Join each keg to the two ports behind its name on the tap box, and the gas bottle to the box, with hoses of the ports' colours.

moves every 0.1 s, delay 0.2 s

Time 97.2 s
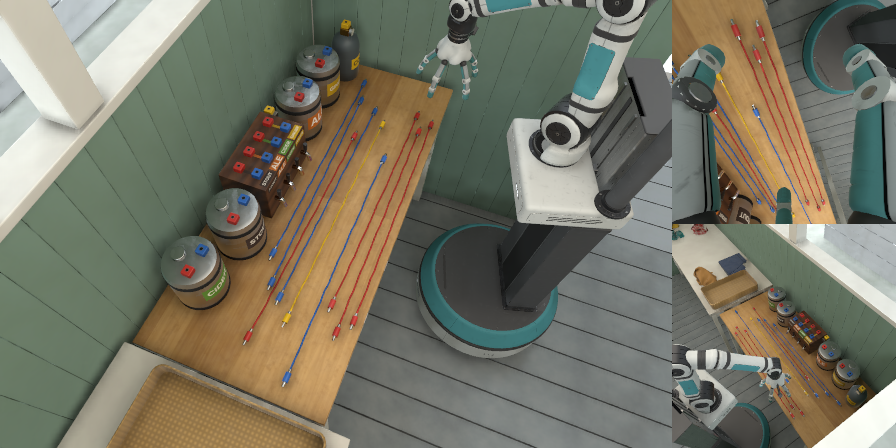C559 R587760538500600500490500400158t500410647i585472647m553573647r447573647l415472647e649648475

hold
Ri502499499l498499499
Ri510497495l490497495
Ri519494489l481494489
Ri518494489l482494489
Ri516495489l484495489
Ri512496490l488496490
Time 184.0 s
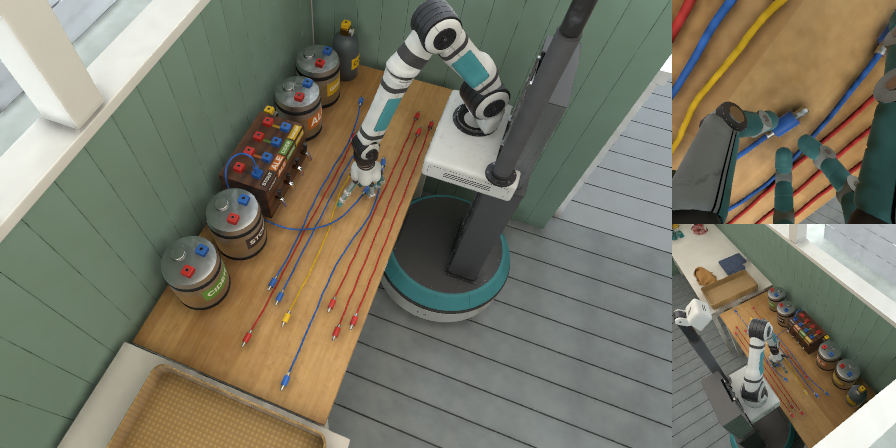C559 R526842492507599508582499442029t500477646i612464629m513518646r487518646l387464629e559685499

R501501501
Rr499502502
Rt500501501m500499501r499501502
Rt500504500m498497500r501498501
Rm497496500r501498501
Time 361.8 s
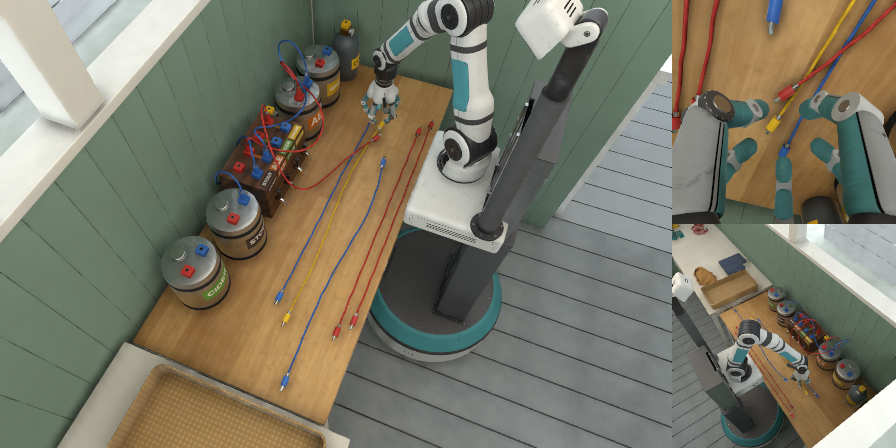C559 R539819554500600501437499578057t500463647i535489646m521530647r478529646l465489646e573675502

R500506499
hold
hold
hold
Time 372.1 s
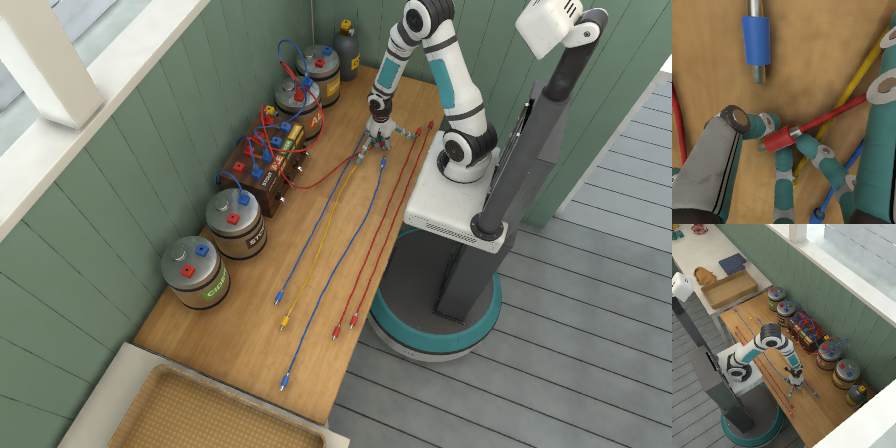C559 R543845545509599505458500591022t500482647i613464629m512516646r489515647l389464631e558687515

Rt500507496i499500500m497496497r504494496
Rt500520486i497501503m489485489r512484487l501500500
R502502499t500532474i495502505m483476479r518475477l503501503
Rt500535470i493502506m481473476r520472473l506502505
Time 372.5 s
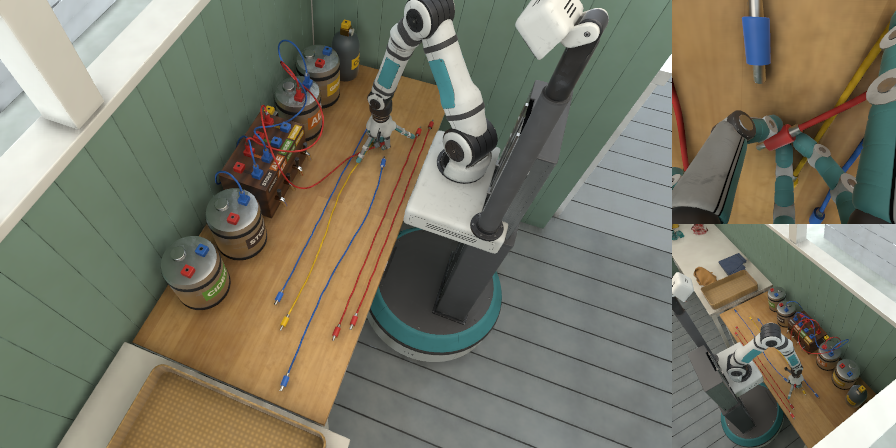C559 R543845545509599505458500591017t500484647i613464629m510514647r491513648l389464631e558687515

Rt500534472i492502507r519472475l505502504
R501500500m483474477r518472475l505502504
Ri491502507l505502504
Ri491502507l505501503
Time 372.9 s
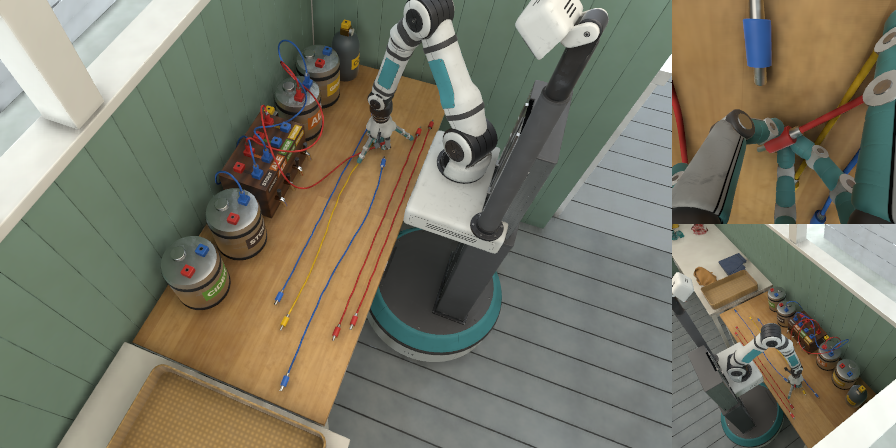C559 R543845545509600504459500591013t500486645i610465632m507513645r493513646l396466637e558687515

hold
hold
Ri492502506l503501502
Rl491497492
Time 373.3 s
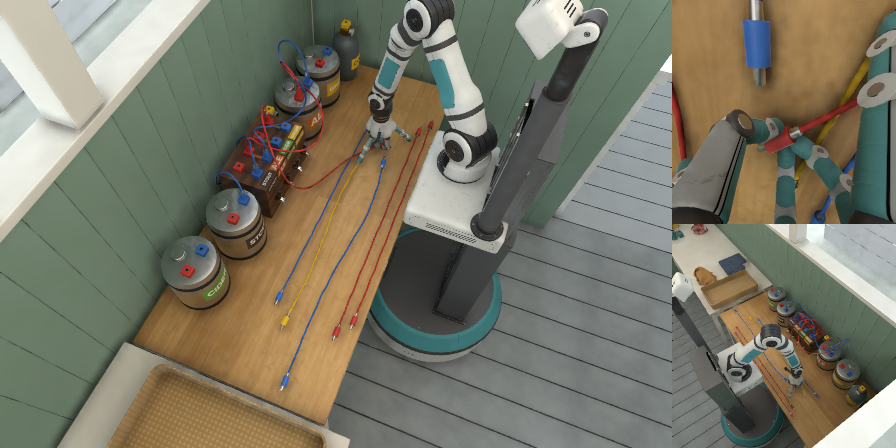C559 R543845545508600504459500591013t500486645i608465634m507513645r493513646l402468641e558687515

Rl490497492
Rl490497491
Rl491497492
hold
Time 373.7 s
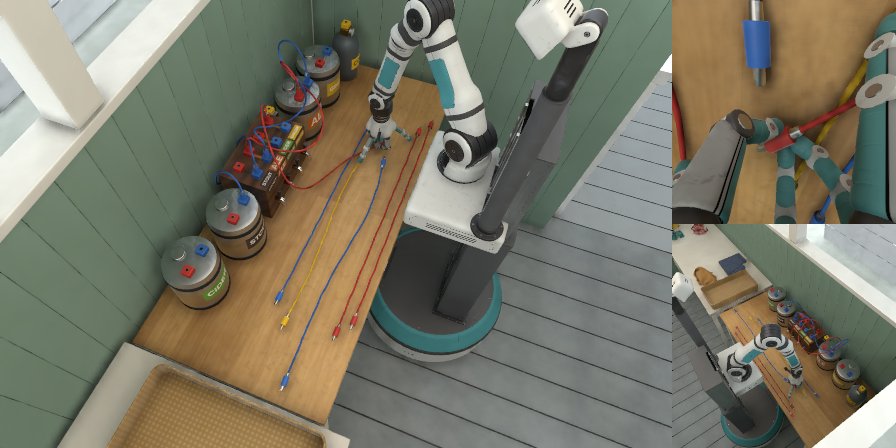C559 R542845545508600503458500591013t500486645i607465634m507513645r493513646l397466637e558687515

Rl496499497
hold
hold
hold
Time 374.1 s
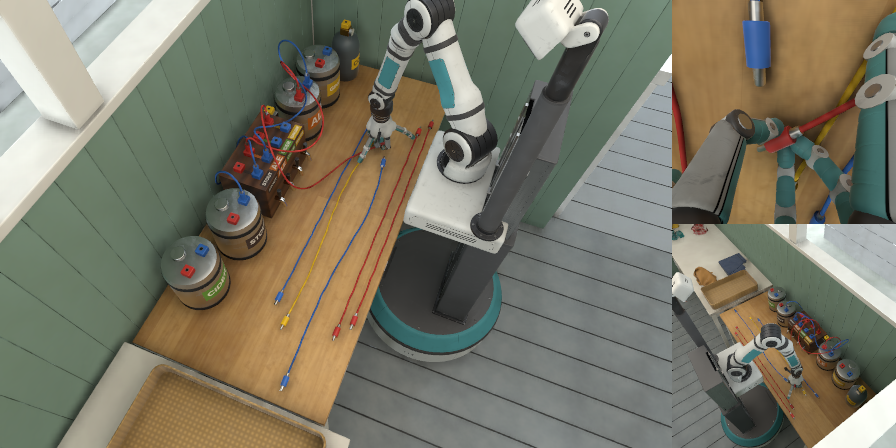C559 R542845545508600503459500591013t500486645i607465635m507513645r493513646l388464629e558687515

hold
R502491501
R502480501501500499500
R501468501499500501500
R502459500497501504500
R505449503498506506500
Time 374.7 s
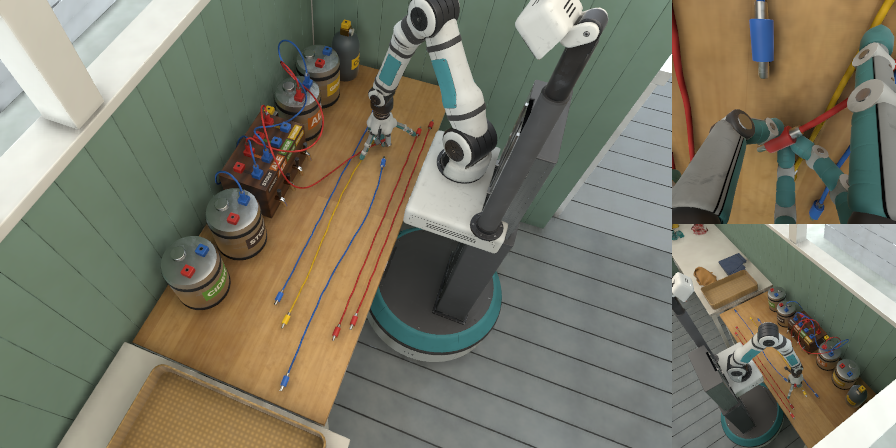C559 R543840545508600503459500591013t500486645i598468641m507513645r493513646l388464629e560684513

R508442506499513506500
R513442511501524505500
R517447516503533504500
R520452518504538504500
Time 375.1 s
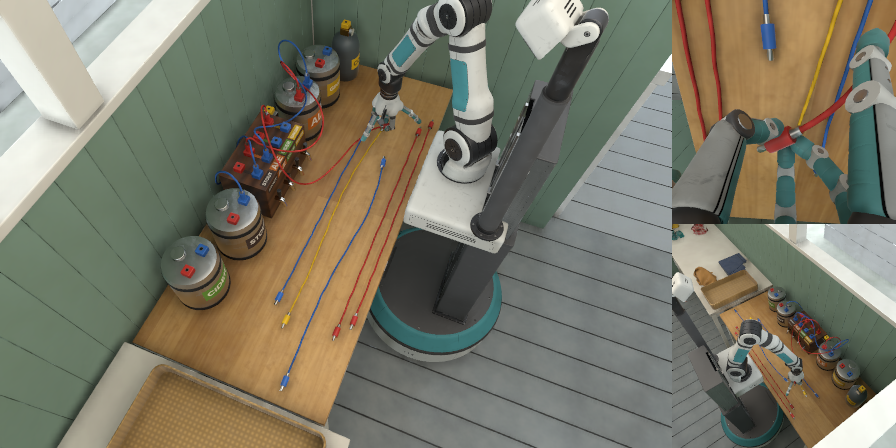C559 R545818547500600501471499596013t500486645i597468642m507513645r493513646l388464629e574673499

R520454518504539504500
R520456518504539504500
R520458518504539505500
R519458518503539506500
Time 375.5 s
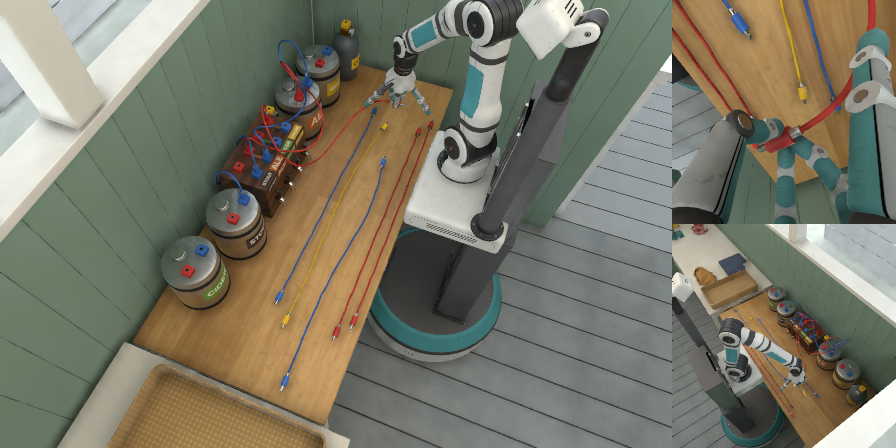C559 R553797554496600508526494596013t500486645i597468642m507513645r493513646l388464629e587668482

R519458519503538506500
R520458519504538506500
R520459518504538506500
R518462517503535506500
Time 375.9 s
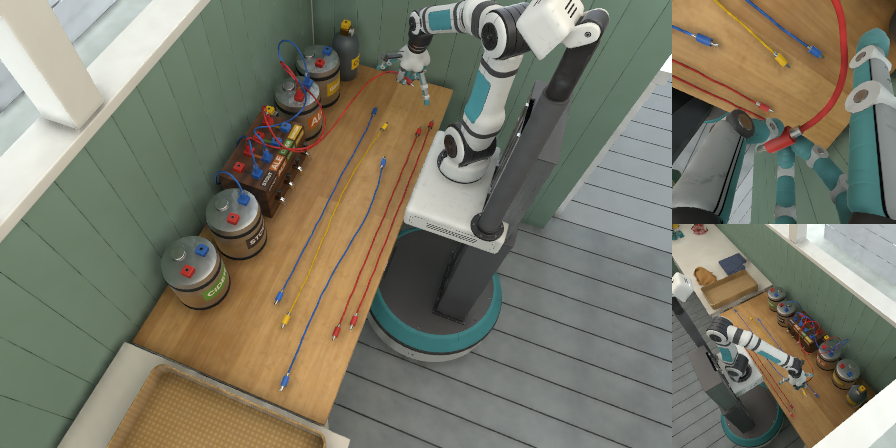C559 R562777563494598517579495561013t500486645i597468642m507513645r494513646l388464629e594667468

R515468514502529506500
R509481509502517504500
hold
hold
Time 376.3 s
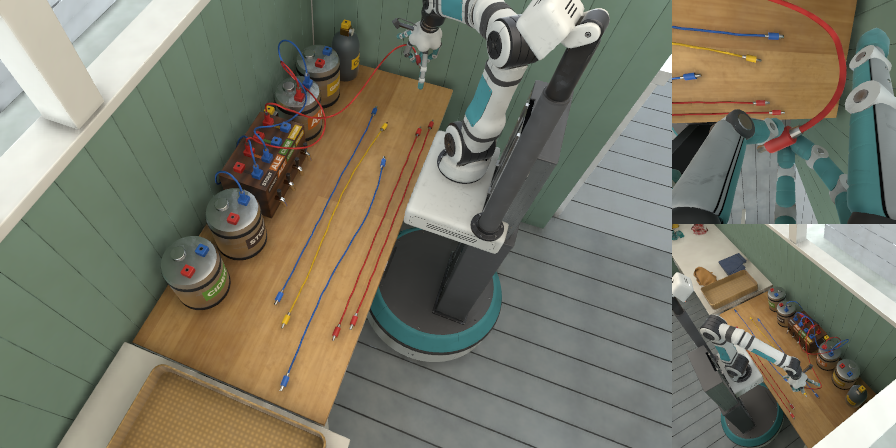C559 R569764569494597523597501524013t500486645i597468642m507513645r494513646l388464629e595667462

R500500500
hold
hold
R500500500
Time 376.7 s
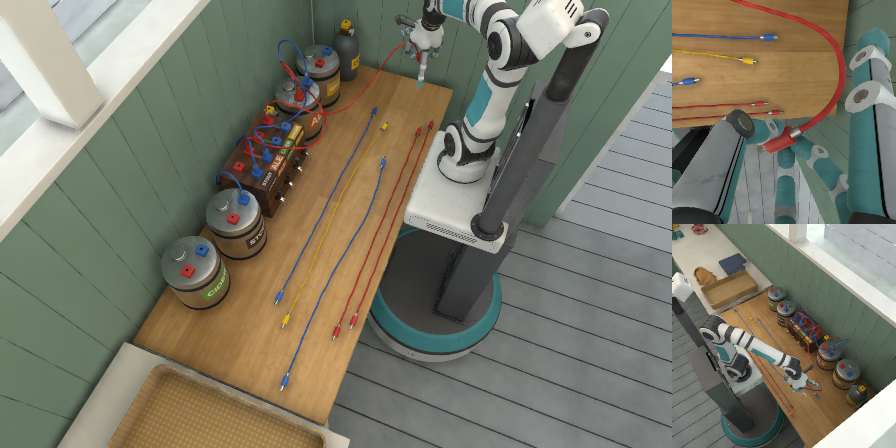C559 R569764569494597523597500524013t500486645i597468642m507513645r494513646l388464629e595667462

hold
hold
R500500500
hold
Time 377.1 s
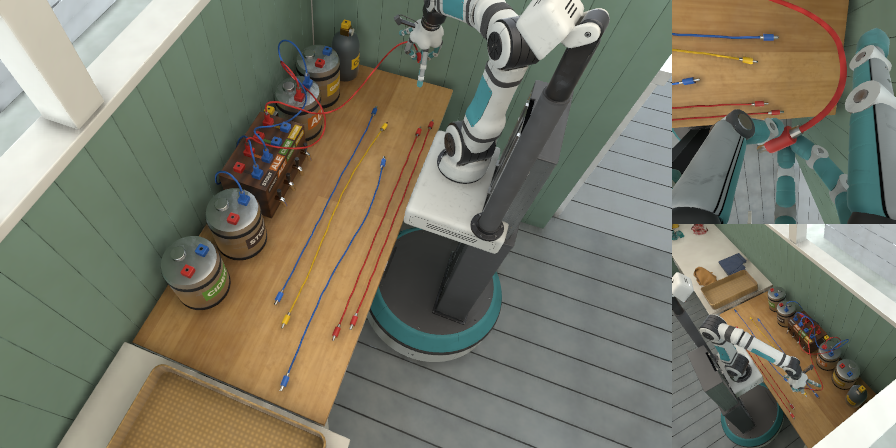C559 R569764569494597523597500524013t500486645i597468642m507513645r494513646l388464629e595667462

hold
hold
hold
hold
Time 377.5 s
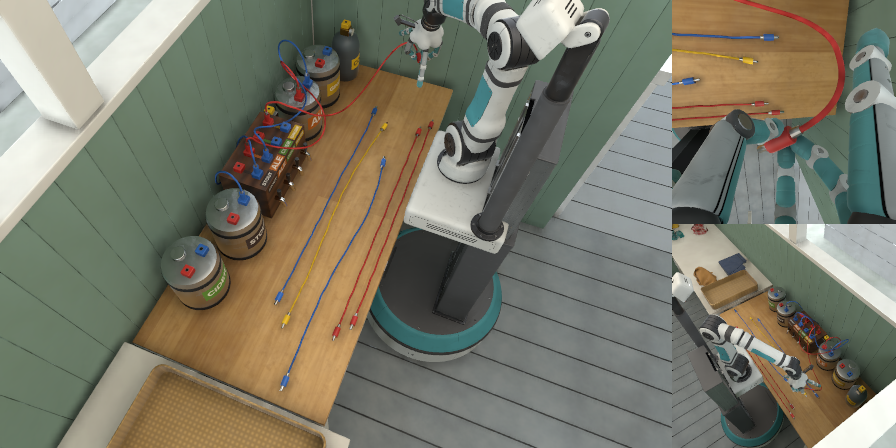C559 R568764569494597523597500524013t500486645i597468642m507513645r494513646l388464629e595667462

hold
hold
hold
hold
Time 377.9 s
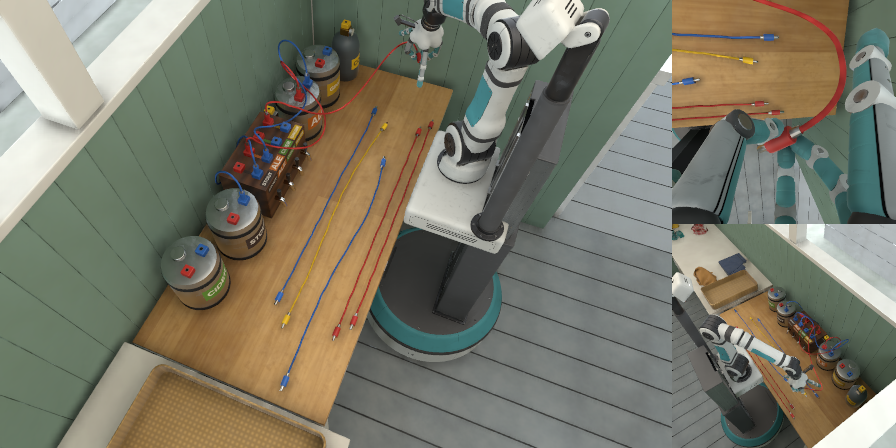C559 R568764569494597523597500524013t500486645i597468642m507513645r494513646l388464629e595667462

hold
hold
R492498503503498501500
R481495507507496502500
R465492512514493504500
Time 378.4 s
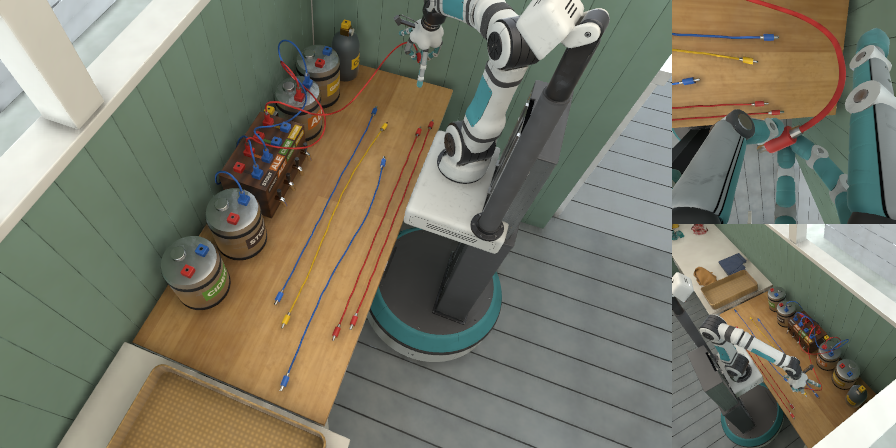C559 R568764569494597523597500524013t500486645i597468642m507513645r494513646l388464629e595667462

R451489517520490507500
R439485519525487510500
R435482519527487513500
R441482515525489514500
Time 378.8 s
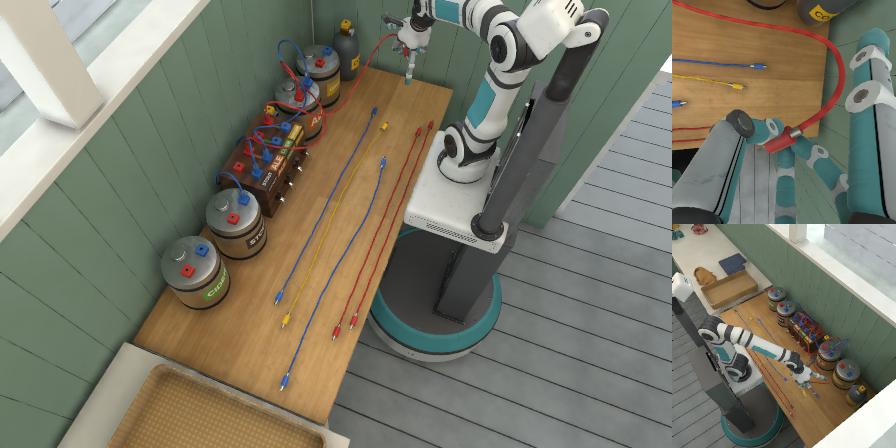C559 R551760575484589543594500535013t500486645i597468642m507513645r494513646l388464629e597667461

R450485511522491513500
R455486510521491512500
R454489509521490513500
R453490508521489514500
